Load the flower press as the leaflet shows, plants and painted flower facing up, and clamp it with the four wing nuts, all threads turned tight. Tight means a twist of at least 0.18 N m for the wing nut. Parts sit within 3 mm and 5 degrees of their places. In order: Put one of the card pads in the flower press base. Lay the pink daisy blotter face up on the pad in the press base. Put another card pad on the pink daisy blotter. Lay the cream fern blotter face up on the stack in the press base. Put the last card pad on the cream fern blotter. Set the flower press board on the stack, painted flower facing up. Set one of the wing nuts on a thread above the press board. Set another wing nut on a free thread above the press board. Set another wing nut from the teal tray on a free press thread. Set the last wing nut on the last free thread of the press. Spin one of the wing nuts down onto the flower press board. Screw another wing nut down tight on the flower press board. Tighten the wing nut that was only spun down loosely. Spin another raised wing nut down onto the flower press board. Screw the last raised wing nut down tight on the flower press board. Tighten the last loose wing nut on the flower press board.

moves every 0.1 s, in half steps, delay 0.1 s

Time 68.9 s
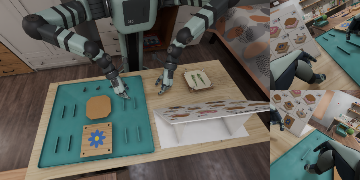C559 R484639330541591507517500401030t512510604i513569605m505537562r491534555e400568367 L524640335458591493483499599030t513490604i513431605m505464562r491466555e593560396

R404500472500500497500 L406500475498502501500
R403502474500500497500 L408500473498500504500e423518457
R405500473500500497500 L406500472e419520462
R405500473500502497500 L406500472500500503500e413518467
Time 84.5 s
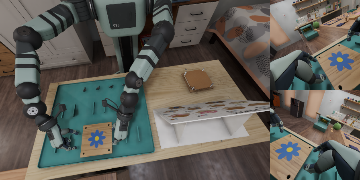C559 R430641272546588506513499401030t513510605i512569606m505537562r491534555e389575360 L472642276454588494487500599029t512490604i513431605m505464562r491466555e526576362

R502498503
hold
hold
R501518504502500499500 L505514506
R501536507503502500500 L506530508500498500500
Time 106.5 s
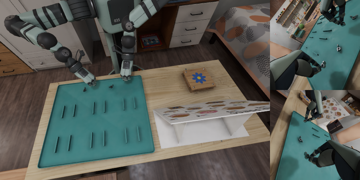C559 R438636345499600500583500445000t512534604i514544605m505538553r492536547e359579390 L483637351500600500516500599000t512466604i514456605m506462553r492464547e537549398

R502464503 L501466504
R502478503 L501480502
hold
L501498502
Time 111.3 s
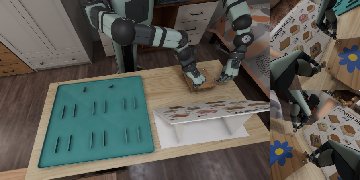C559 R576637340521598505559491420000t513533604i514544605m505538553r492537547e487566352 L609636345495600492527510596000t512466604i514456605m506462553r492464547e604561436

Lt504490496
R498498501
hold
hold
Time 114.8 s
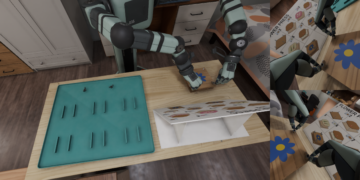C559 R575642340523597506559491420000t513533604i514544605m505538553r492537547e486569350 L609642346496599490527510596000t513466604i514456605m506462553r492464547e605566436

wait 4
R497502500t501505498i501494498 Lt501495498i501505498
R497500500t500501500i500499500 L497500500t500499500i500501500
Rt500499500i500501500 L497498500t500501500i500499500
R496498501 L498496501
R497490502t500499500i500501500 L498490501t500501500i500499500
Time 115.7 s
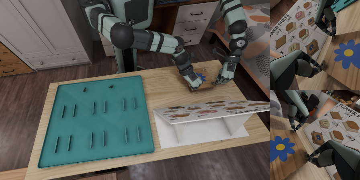C559 R575642340523597506559491420000t513532604i514545606m505538553r492537547e486569350 L609642345497599490527510596000t513468604i514454605m506462553r492464547e604566436

R498480501498500504500t500499500i500501500 L497482500502500499500t500501500i500499500
R500476503496500514500t500495500i499505500m500500501 L496474501506500498500t500505500i499495500m500500501
R501474502494500525500t500491500i499510499m500501503r500499504 L496474501510500497500t500510500i499491500m500499503r500501504
R502476503494502528500t500492500i499509500m500499505 L497476500512500496500t500508500m500501505r500502505
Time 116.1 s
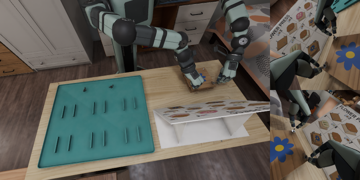C559 R575639340515599504559494420001t513529604i513548606m505538553r492537547e488567352 L609638345497600493527507596001t513471604i513452605m506462553r492464547e604563435

R502478503494502525500t500495500m500497505r500499504 L497480500512500496500t500505500m500503505r500502506
R500486503497500515500m500499505r500499504 L497486500508500497500t500501500m500502504r500501505
Rm500500504r500499504 Li500499500m500500504
R494498499498500501500r500499504 Lr500500502
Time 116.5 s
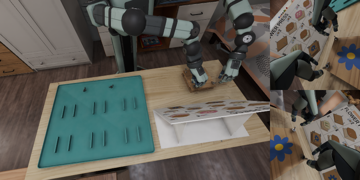C559 R575635341501600501559500419010t513523604i513555606m506536559r492535551e497563360 L609635346500600500527500596010t513477604i513445605m506464559r492466553e601559432

Lm500500502
Rm500500501 Lm500500502 B499499499
B494495490
B483486474
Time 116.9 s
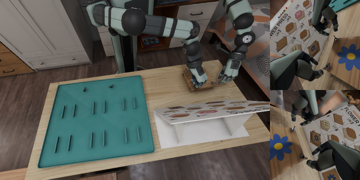C559 R574635340500600500559500419011t513523604i513556606m506537561r492534555e496563361 L608635345500600500528500596010t513477604i513445605m506463562r492466555e601559432

B471477457
B463470445
B459468439
B460469441
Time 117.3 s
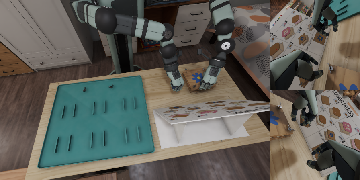C559 R540635335500600500547500412011t513523604i513556606m506537562r492534555e471562365 L575634335500600500541500591010t513477604i513445605m506463563r492466555e584558424

B466474449
B475481463
B487490480
hold
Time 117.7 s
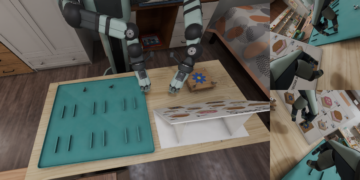C559 R507635335501600500534500406011t513523604i513556606m506537562r492534555e441563376 L541634331501600500553500585010t513477604i513445605m506463563r492466555e560559416

hold
hold
hold
hold
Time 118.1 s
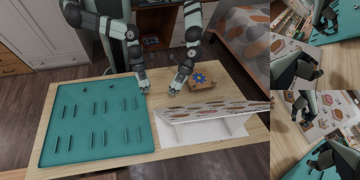C559 R509636335500600500534500406011t513523604i513556606m506537562r492534555e439563376 L543636330500600500553500585010t513477604i513445605m506463563r492466555e559559415

hold
hold
hold
hold
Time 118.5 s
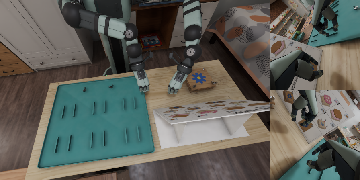C559 R508635335500600500534500406011t513523604i513556606m506537562r492534555e439563376 L542635330500600500553500585010t513477604i513445605m506463563r492466555e559559416

R491498502500498500500 L492498503500498500500
R464498503500490500500 L469496509500492500500
R434498504500480500500 L442498517500484500500
R410498505500470500500 L421498522499478498500
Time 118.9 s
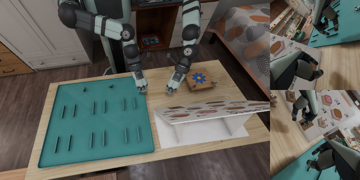C559 R503635335500600500539500408011t513523604i513556606m506537562r492534555e435562375 L538635331500600500550500587010t513477604i513445605m506463563r492466555e559558416

R398498506500466500500 L410498525499474498500
R395500509500464500500e368498482 L409498526500472500500
R395500509502464499500 L410500528500472500500
R397500508502464499500 L409500526500474500500
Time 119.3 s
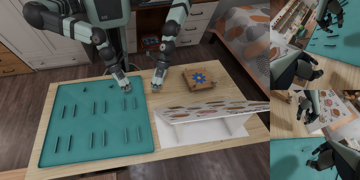C559 R481635337500600499562500421011t513523604i513556606m506537562r492534555e408558369 L519635337500600500531500595010t513477604i513445605m506463563r492466555e557554416

R398500506500464500500 L409500526500474500500e452490464
R395500506500464500500 L409500526500472500500e441492460
R397500508500464500500 L409502526500472500500e428492457
R397500508500464500500 L409500526500472500500
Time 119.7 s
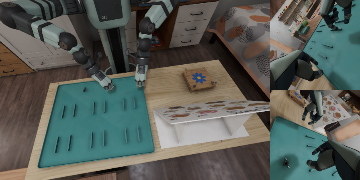C559 R458635338500600500581499441011t513523604i513556606m506537562r492534555e380559373 L498635342500600500511500599010t513477604i513445605m506463563r492466555e546551409

R397500508501464502500 L411500527501474502500
R397500508501464502500 L411500527500472500500
R398502506498464501500 L413500525500472500500
R400508505498464501500 L413506525500474500500
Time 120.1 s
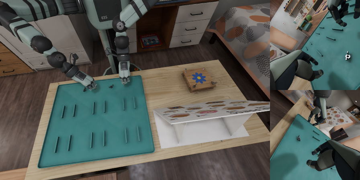C559 R435636339500600500594500465011t513523604i513556606m506537562r492534555e361562383 L478636348500600500490500599010t513477604i513445605m506463563r492466555e526549401

R411516507501468502500e467516526 L420516525500474500500
R440532504501478502500e485520510 L447534516500482500500
R470546504500490503500 L476548509500492500500
R492532503500496503500 L494532505
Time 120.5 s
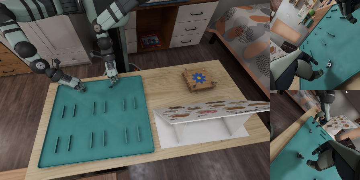C559 R418641340500600500599499485011t513523604i513556606m506537562r492534555e352565390 L463641352501600500475500597010t513477604i513445605m506463563r492466555e505552397

L501510504
R502498503
R500498503
hold
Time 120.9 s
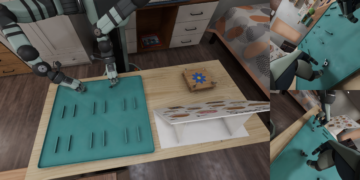C559 R418644340500600500599500486011t513523604i513556606m506537562r492534555e352567390 L463644352500600500474500597010t513477604i513445605m506463563r492466555e503555396

hold
R504498502 L504500502
R506498501 L506500501
R504498502
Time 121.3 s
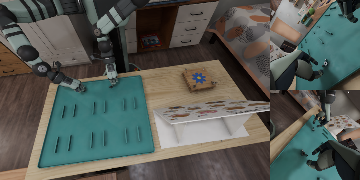C559 R418644340500600500599500486011t513523604i513556606m506537562r492534555e352567390 L463644352500600500474500597010t513477604i513445605m506463563r492466555e503555396

hold
hold
R507512509499500498500 L498510497501498502500
R514524514 L495522491
R509526511 L495524494
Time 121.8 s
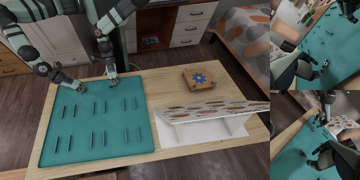C559 R419645341500600499599500486011t513523604i513556606m506537562r492534555e353567389 L463645351500600500474500596010t513477604i513445605m506463563r492466555e503556396

R504522505 L499520498
R501512504 L501512502
L502502503
hold
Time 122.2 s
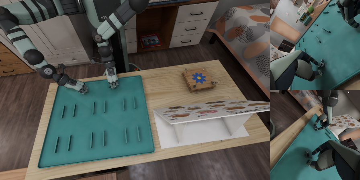C559 R420650342500600500599500486011t513523604i513556606m506537562r492534555e353569388 L462650350500600501473499596010t513477604i513445605m506463563r492466555e501559395

R501498502
Rt500501500i500497500 Lt500499500i500502500
Rt500505500i501494500 Lt500496500i500505500
Ri501494500 Li500505500
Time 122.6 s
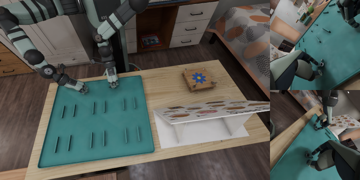C559 R420650342500600500599500486010t513523604i513555606m506537562r492534555e353569388 L462650350500600501474499596010t513477604i513445605m506463563r492466555e501559395

Ri501493500 Lt500496500i501506500
Rt500504500i500494500 Lt500497500i501506500
Rt500504500i501494499 Lt500497500i501506500
Rt500504500i501494499 Lt499497500i500506499
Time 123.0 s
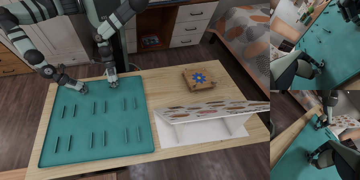C559 R420650342500600500599500486001t513529604i514547606m506537562r492534555e353569388 L462650350500600500473499596002t513472604i514452606m506463563r492466555e501559395

Rt500504500 Lt499496500i500505499
Ri500499500
Rt500504499i500497499 Lt501500500i500501500
Rt501507497i501492497m500500498r500500498 Lt501496498i501504498m500500499
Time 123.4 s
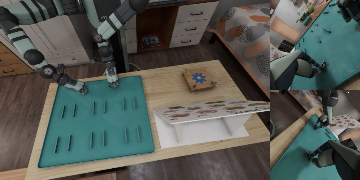C559 R420650342500600500599500486000t513531605i514544606m506537562r492534555e353569388 L462650350500600500473499596000t512470605i514456605m506463563r492466555e501559395

Rt501510496i502489495m500500497 Lt501492497i501509496m500500497r500500498
Rr500500498 Lt501489496i502510495
R501492502t501511497i502489496m500500497r500500498 L501492502m500500497r500500497
R501482502m500500497r500500498 L501484502i501508497m500500497e504498499
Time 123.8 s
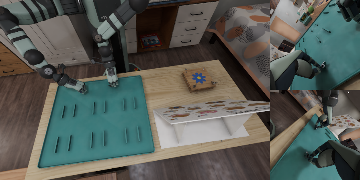C559 R420650342500600500599500486000t513532604i515543605m506537559r492534553e353569388 L462650350500600501473499596000t512469604i514458604m506463560r492466553e501559395

R502470503r500500498 L502472503r500500498
R502462503t502510496i500489495m500500497r500500498 L501462504t502491497m500500497r500500498
R501456504 L501456502i502510496r500500498
R500456503t503510496m500500498r500500498 L500458503
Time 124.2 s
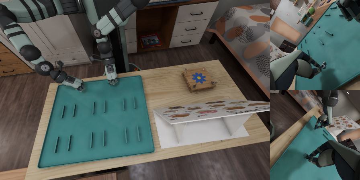C559 R420644342500600499599500486000t512533604i516542605m506537556r492534551e352567389 L462643350500600500473500596000t512468604i514457605m506463557r492466551e503556395

R501472502 L501474504i502509496m500500498r500499498
Ri501490496m500501498r500500498 L502490503
hold
Lm500499498r500499498
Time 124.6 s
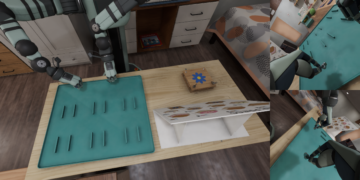C559 R420639342500600499599500486000t512532604i514543605m506537554r492534549e352564391 L462639350500600501474499596000t512468604i515458605m506463555r492465549e504552397

R500496503r500501499 L501496502
R501482504 L501484502
R502468503e500496503 L501470502
R501462502e498496504 L502464503
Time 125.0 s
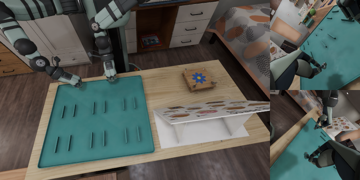C559 R420637342500600499599500486000t512532604i514543605m506538553r492535548e352564391 L462637350500600500473499596000t512468604i515458605m506462553r492465547e504552397

R501464502502500499500r500501499 L501466504
R502478503 L500478503
hold
R501498502
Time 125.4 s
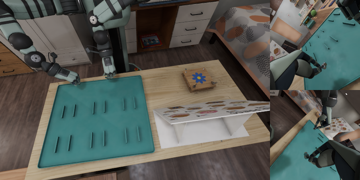C559 R420631342501600500599499486000t512532604i514543605m506538553r492536547e351563392 L462631350500600500473499596000t512468604i515458605m506462553r492465547e505548399

hold
L502498503t503491497r500499500
hold
hold
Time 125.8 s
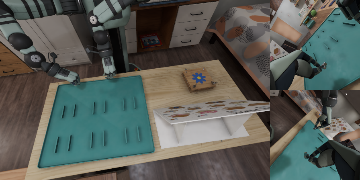C559 R420631342501600500599499486000t512532604i514543605m506538553r492536547e351563392 L462631350500600501473499596000t513468604i515458605m506462553r492464547e505548399

hold
B501502500
B502508500
B504518500
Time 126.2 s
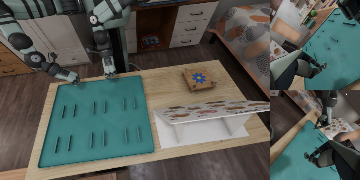C559 R420631342501600500599499486000t512532604i514543605m506538553r492536547e351563392 L463631350500600500473500596000t513468604i515458605m506462553r492464547e505548399

B507528501
B509536501
B511543501
B513550501
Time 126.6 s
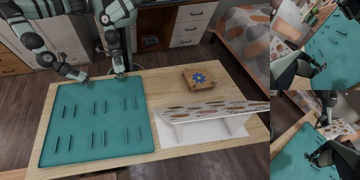C559 R435631342501600500599499486000t512532604i514543605m506538553r492536547e363562392 L477631350500600501473499596000t513468604i515458605m506462553r492464547e517548399

B514556501
Rt504510497 B515559501
B516563501
B516565501
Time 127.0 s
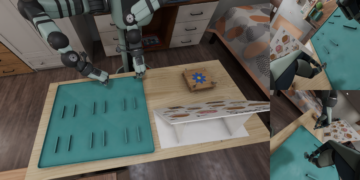C559 R461631342501600500599499487000t513532604i514543605m506538553r492536547e388563391 L504631350500600501473499596000t513468604i515458605m506462553r492464547e542548399

B516565501
B516564501
Lt503491497 B516561501
B515558501
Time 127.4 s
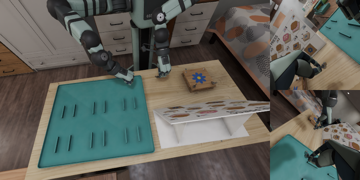C559 R491631342501600500599499487000t514532604i514543605m506538553r492536547e418563391 L534631350500600500473499596000t513468604i515458605m506462553r492464547e572548399

B513553501
B512547501
B510539501
B508531501
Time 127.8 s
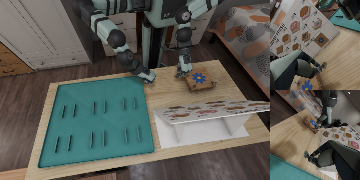C559 R515631341500600500599500487000t514532604i514543605m506538553r492536547e443563391 L558631350499600500472499596000t513468604i515458605m506462553r492464547e597548399

B506523501
B503514500
hold
hold
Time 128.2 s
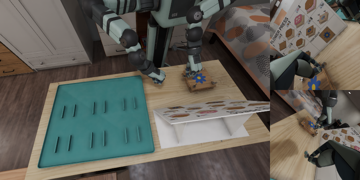C559 R525631341500600500599500487000t514532604i514543605m506538553r492536547e454563391 L567631350499600501472499596000t513468604i515458605m506462553r492464547e608548399

hold
Rt501510496
hold
hold
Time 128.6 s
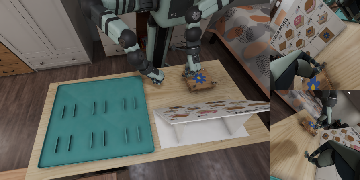C559 R523631341501600500599499487000t513532604i514543605m506538553r492536547e454563391 L566631350500600501472499596000t514468604i515458605m506462553r492464547e608548399

hold
hold
R504498505500502500500 L504498505
R524498514499512498500 L520500512498508501500
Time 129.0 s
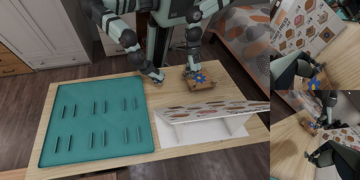C559 R524631342501600500599499487000t513532604i514543605m506538553r492536547e454563391 L566631350500600501472499596000t514468604i515458605m506462553r492464547e608548399

R547498527499522496500 L539500523497516502500t504490497
R561498536499528496500 L548498531497520502500
R567498539499532496500 L552498533497522502500
R568500541499534496500 L553500535497522502500
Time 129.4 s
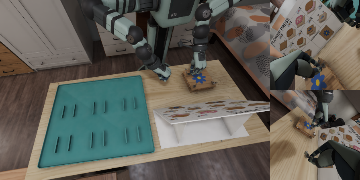C559 R534631347503600499595497470000t513532604i514543605m506538553r492536547e454563391 L575631355498600499484501599000t515468604i515457605m506462553r492464547e619546401

R567500539498534494500 L553502535495522504500
R567498539498532494500 L553500532495522504500
R567498539501532494500 L553500532497522502500e591514535
R567500539501534494500 L553500535497522502500e595522543
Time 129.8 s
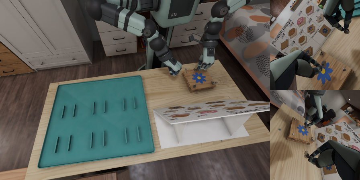C559 R549631355507600497584493447000t513532604i514543605m506538553r492536547e460561386 L586631362496600496501504600000t515468604i515457605m506462553r492464547e637545406

R567500539499534496500 L552500533497522502500
R568500541498534494500e608466453 L553500532497524502500t501491497
R567502539498532494500 L552502533495522504500
R554512534499526496500 L542512528497518502500
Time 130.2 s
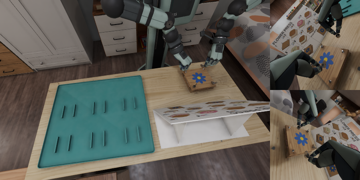C559 R564632364510599494568489427000t513532604i514543605m506538553r492536547e479554376 L598632369493600494519507598000t515468604i515457605m506462553r492464547e658549417

R539518523499520496500 L530522519498512501500
R517514512 L513514510498508501500
hold
hold
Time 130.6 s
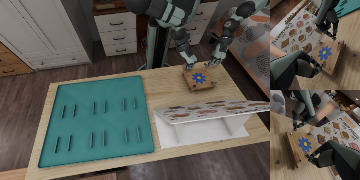C559 R571635367511599492559487420000t513532604i514543605m506538553r492536547e500549372 L604635372491599493527509596000t514468604i515457605m506462553r492464547e669556427

hold
hold
hold
R498502504 L500502503500500497500
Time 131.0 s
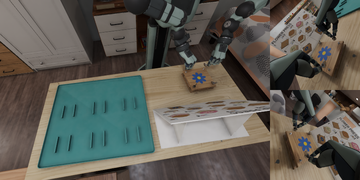C559 R571635367511599493559487420000t513532604i514543605m506538553r492536547e500549372 L603635372491599493527509596000t514468604i515457605m506462553r492464547e669556427

R495504504501502502500 L497504502
R494506502 L497504502500500497500
R494506502500500503500 L498504501500500497500
R495506504 L498504501500500497500
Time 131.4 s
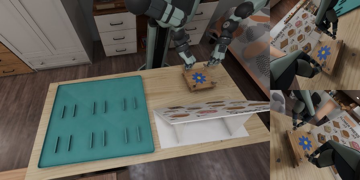C559 R570636367510599493558488420000t513532604i514543605m506538553r492536547e500550372 L603636372493600494527508596000t514468604i515457605m506462553r492464547e668556426

R495506504500500503500 L498504504500500497500
L498502504500500497500
hold
Rt501510497i502488495
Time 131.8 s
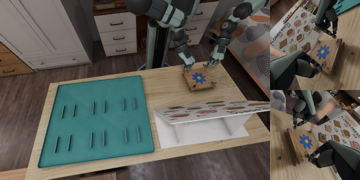C559 R569637368508599493559489420000t513532604i514543605m506538553r492536547e501550372 L603637372495600494527507596000t514468604i515457605m506462553r492464547e667556425

hold
hold
hold
hold
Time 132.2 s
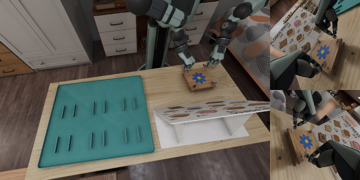C559 R569637368508599493559489420000t513532604i514542605m506538553r492536547e501550372 L603637372495600494527507596000t514468604i515457605m506462553r492464547e667556424

hold
L498500501
R498500504 L497500502
hold
hold
R498498501
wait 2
R501506502501500502500 L500506500
